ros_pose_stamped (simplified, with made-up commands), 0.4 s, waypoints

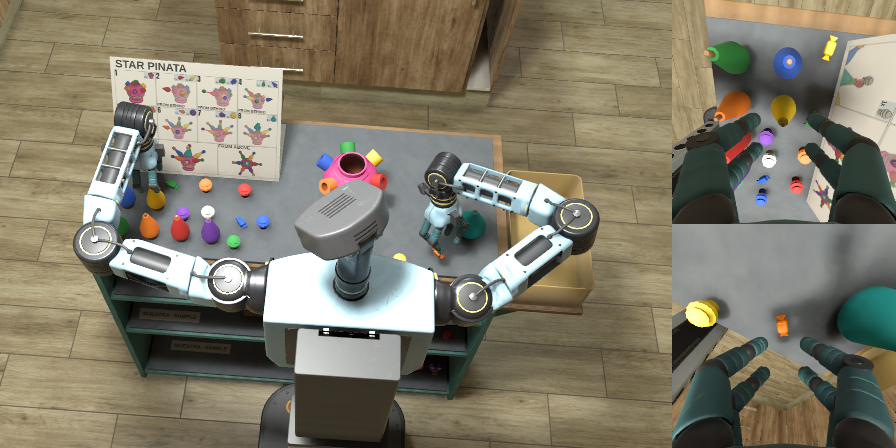R 340 -227 946, -21 -15 -96, 58 -81 0, 32, tips 19 -24 131, 19 24 131, -19 24 131, -19 -24 131. L 430 488 997, 0 0 -100, 100 8 0, 48, tips 19 32 131, 19 -32 131, -19 -32 131, -19 32 131. Base. Camera -635 45 2566, 53 -1 -85, 5 -100 4
right_pose: {position: {x: 0.3400, y: -0.2272, z: 0.9461}, orientation: {x: 0.943, y: 0.304, z: -0.127, w: 0.041}}
right_gripper: {position: 0.0324}
right_thumb: {thumb_x: 0.0191, thumb_y: -0.0242, thumb_z: 0.1308}
right_index: {index_x: 0.0186, index_y: 0.0244, index_z: 0.1311}
right_middle: {middle_x: -0.0186, middle_y: 0.0240, middle_z: 0.1308}
right_ring: {ring_x: -0.0186, ring_y: -0.0240, ring_z: 0.1312}
left_pose: {position: {x: 0.4302, y: 0.4877, z: 0.9972}, orientation: {x: -0.680, y: -0.734, z: 0.000, w: 0.000}}
left_gripper: {position: 0.0483}
left_thumb: {thumb_x: 0.0186, thumb_y: 0.0324, thumb_z: 0.1312}
left_index: {index_x: 0.0186, index_y: -0.0322, index_z: 0.1312}
left_middle: {middle_x: -0.0186, middle_y: -0.0322, middle_z: 0.1312}
left_ring: {ring_x: -0.0186, ring_y: 0.0322, ring_z: 0.1311}
base: {forward: 0.0000, left: 0.0000, turn_left: 0.000}

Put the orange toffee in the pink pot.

right_pose: {position: {x: 0.3306, y: -0.2338, z: 0.8947}, orientation: {x: 0.924, y: 0.361, z: -0.120, w: 0.049}}
right_index: {index_x: 0.0186, index_y: 0.0245, index_z: 0.1310}
right_middle: {middle_x: -0.0186, middle_y: 0.0243, middle_z: 0.1309}
right_ring: {ring_x: -0.0186, ring_y: -0.0236, ring_z: 0.1306}
left_pose: {position: {x: 0.4302, y: 0.4879, z: 0.9972}, orientation: {x: -0.680, y: -0.734, z: 0.000, w: 0.000}}
left_gripper: {position: 0.0482}
left_index: {index_x: 0.0186, index_y: -0.0328, index_z: 0.1313}
left_middle: {middle_x: -0.0186, middle_y: -0.0328, middle_z: 0.1313}
left_ring: {ring_x: -0.0186, ring_y: 0.0329, ring_z: 0.1313}
